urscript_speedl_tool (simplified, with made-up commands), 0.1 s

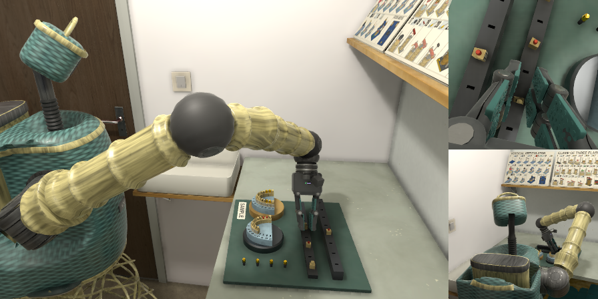R 221 589 785, -5 88 -47, -100 0 9, 19. Base. Camera 646, -1 40 91, 100 4 0

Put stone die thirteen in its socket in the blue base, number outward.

speedl(in_tool([-0.003, 0.011, 0.007, 0.00, 0.00, 0.00]), a=5)
rq_move(255)
set_base([0.000, 0.000, 0.00])
